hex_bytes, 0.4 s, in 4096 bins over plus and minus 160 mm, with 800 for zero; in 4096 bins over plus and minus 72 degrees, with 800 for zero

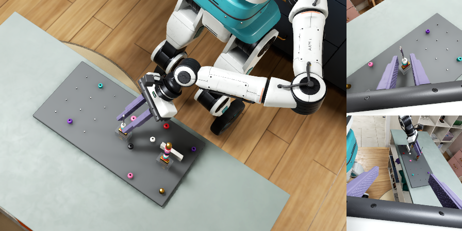R -135 957 955, 43 57 -70, -81 -10 -58, 128. L -5 1236 504, -60 75 -27, -41 0 91, 30. Camera 1344, 10 91 39, 99 -11 0

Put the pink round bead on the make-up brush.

8008008008008008000007047256BF8A27A7743C3C
